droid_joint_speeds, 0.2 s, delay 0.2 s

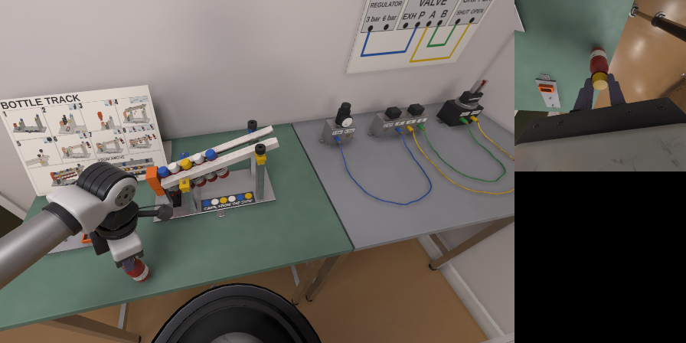R joints -100 101 91 138 91 95 26, 491 225 117, -12 25 -96, -90 -44 -1, 26. Torso joints 686. Base. Camera 246 -16 625, 64 -14 -75, -21 -98 0

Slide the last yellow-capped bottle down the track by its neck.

[0.64, 0.05, -0.27, 0.09, -0.38, -0.01, -0.47, 0.85, 0.000, 0.000, 0.000, 0.00]
